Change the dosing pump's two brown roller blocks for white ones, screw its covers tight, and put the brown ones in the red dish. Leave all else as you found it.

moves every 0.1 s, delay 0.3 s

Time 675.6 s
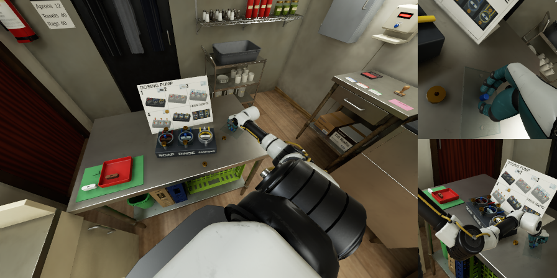C551 R537668406500600500456500590016t515531624i524562625m507562625r490540566l479539560e570608308 E460550

Rt500503500i500496500m500495500
Rt500503500i500496500m500495500
Rt500499500i499495500m499501500
Rt500502499i499499499m499498499
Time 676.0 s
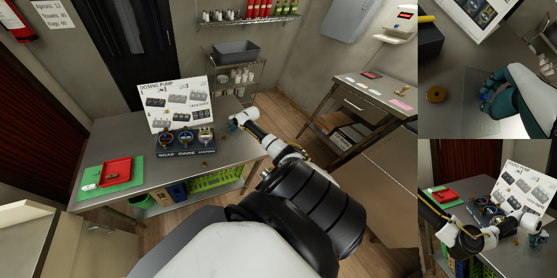C551 R537668406500600500456500590009t515534624i524558625m507558625r490540566l479539560e570608308 E460550

R500499499t501507498i499498499m499497498r500501499l500500499
Rt501510497m500495498r500500497l500500497
Rt501508498m500497499
R499495499i499497499m500496499r500500497l501500497
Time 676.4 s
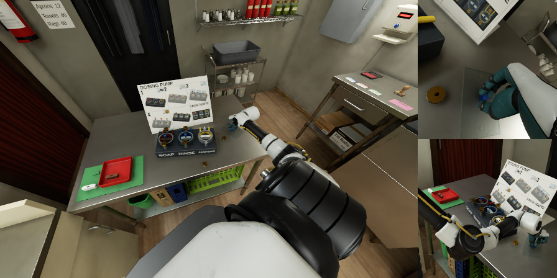C551 R537668406500600500456500590007t515533624i524554626m506556625r490540566l479539560e570608308 E460550

R499490499r500500497l501501497
R499485499m500496498
R499482499r500500497l500500498
R499481499t500508498r499500497l500500498
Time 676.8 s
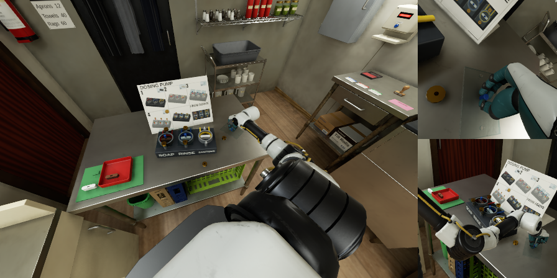C551 R537668406500600500456500590005t515535624i524555625m506555625r491540563l479539557e570608308 E460550

R499483499t500509498i499495499m499495498l500500498
R500489498t500510497i499495498r500501498l500501498
R499494498r500501498
Rt501511497i499494498m500493497l500501499
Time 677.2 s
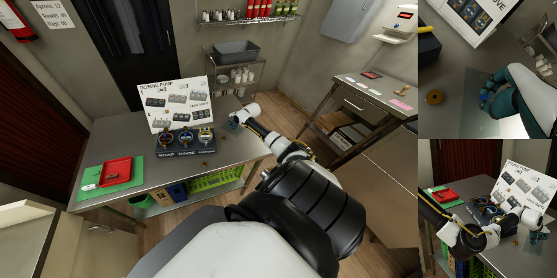C551 R537662406500600500456500590005t515535624i524555625m506555625r491540560l479539554e573605309 E460550

Rr500501499l500501499
hold
R496491497500503500500
R490480493500508500500r499501499l500501499
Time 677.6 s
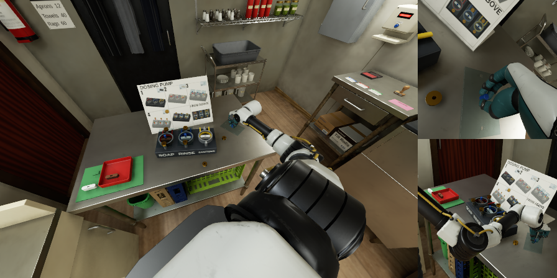C551 R536660406500600500456500590004t515536624i524555625m506555625r490541557l479541552e575603309 E460550

R482468488500513500500
R477460484500517500500
R471459482500519500500r500502499
R466465478500520499500
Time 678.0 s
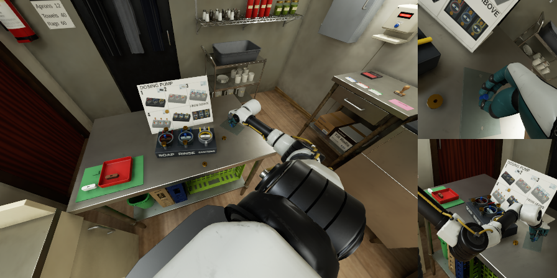C551 R535657405500600500460500592004t515535624i524555626m506554625r490541557l478541551e576602308 E460550

R460476475500521500500
R456487473499521500500
R454495472499520500500
R454498472499518499500
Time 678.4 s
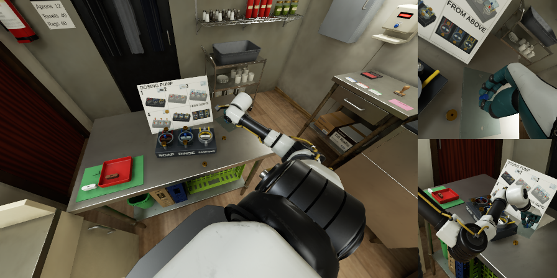C551 R524642398500600501485500599004t515535624i524555626m506554625r490543556l478542551e574605308 E460550

R457499473499517499500
R462499477499514500500
R471501482500511500500
R481504487500508499500
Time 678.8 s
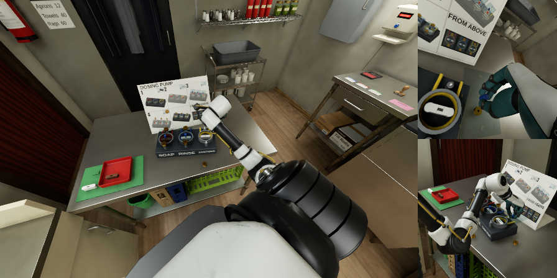C551 R507638387500600501514499599004t515535624i524555626m506554625r490543556l478542551e545624302 E460550

R490507492
R496507496
R499505498500500500500
R499502499
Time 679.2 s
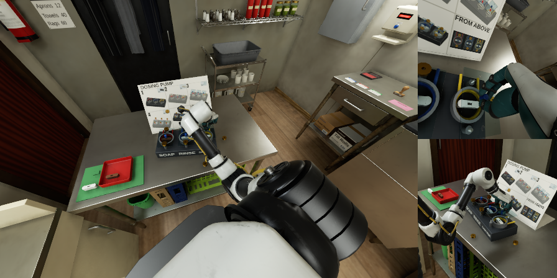C551 R495639380500600500531500595004t515535624i524555626m506554625r490543556l478542551e524629296 E460550

hold
hold
hold
R500498499500501501500
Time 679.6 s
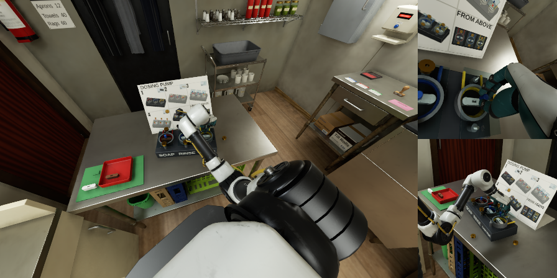C551 R494642379501600500532500595004t515535624i524555626m506554625r490543556l478542551e522630294 E460550

R500498499500502501500
R500501498
R499503498
R499505498
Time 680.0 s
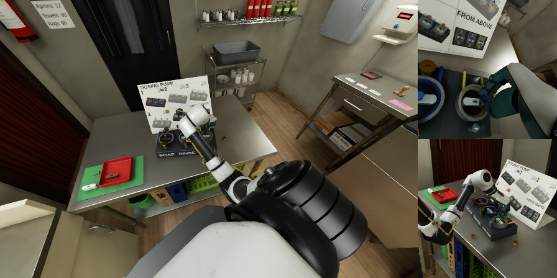C551 R494642380500600500532500595004t515535624i524555626m506554625r490543556l478542551e522630294 E460550

R500505499
R500503499
hold
hold
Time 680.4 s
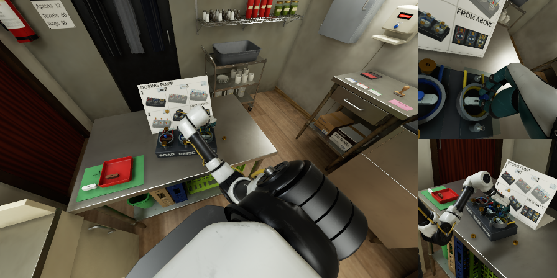C551 R494644379500600500533500594004t515535624i524555626m506554625r490543556l478542551e522630294 E460550

R500501499
R500505499
R500506498
R499504498
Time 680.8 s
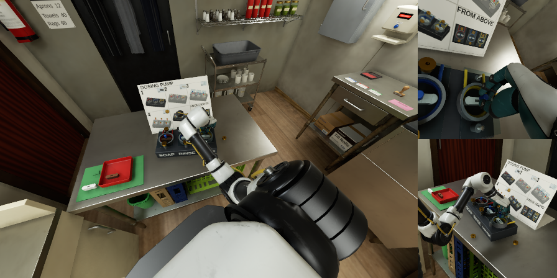C551 R494645380500600500533500594004t515535624i524555626m506554625r490543556l478542551e523630293 E460550

Rt500511496
hold
hold
Rt500506499i499497499m500497499
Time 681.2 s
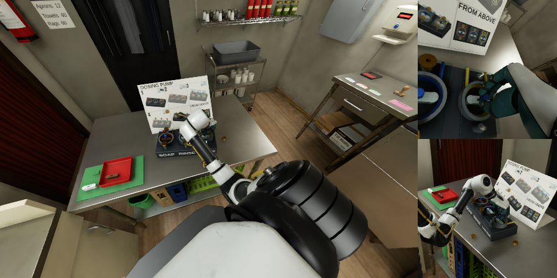C551 R494648379500600500533500594004t515535624i524554626m506554625r490543556l478542551e523631292 E460550

Rt500500501i500501500m500500501
Rt500498500i500502500m500502500
R500497499t500496500i500504500m500504500
R500489499t500490499i501512500m500512499r500499502l500499501
R502479500500498500500t500482499i500522499m500522498r500496504l501497503
R514475504500490500500t500487500i500517500m500517500r500499505l500499504
R527478508500480500500t500493500i499509500m500509500r500499503l501498504
R534487510500475500500r500500506l501499506
